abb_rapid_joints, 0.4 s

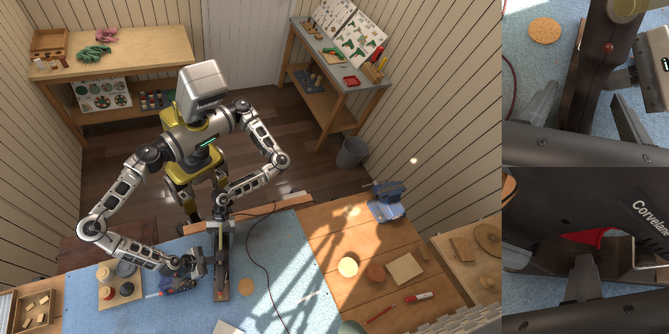R joints 84 69 -116 102 -32 28 -86, 444 -210 929, 29 74 -60, 93 -36 0, 0. L joints 78 -1 -93 98 39 -71 70, 424 -170 994, 53 -40 -75, -59 -81 1, 68. Torso joints 471. Base. Camera 680 -348 2030, -38 42 -83, 65 76 9
T_ROB_R: MoveAbsJ [84.4,68.8,-116.3,101.7,-32.4,28.1,-86.1], vmax, fine, tool0;
T_ROB_R: g_MoveTo 0.0;
T_ROB_L: MoveAbsJ [77.6,-0.5,-93.0,98.2,39.0,-71.3,69.8], vmax, fine, tool0;
T_ROB_L: g_MoveTo 68.1;
Set_torso [470.9];
Set_base [0.0,0.0,0.0];

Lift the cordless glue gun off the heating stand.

T_ROB_R: MoveAbsJ [84.4,68.7,-116.4,101.6,-32.4,28.1,-86.0], vmax, fine, tool0;
T_ROB_L: MoveAbsJ [76.5,-0.8,-93.6,96.8,38.7,-70.4,69.4], vmax, fine, tool0;
Set_base [0.1,0.0,0.0];
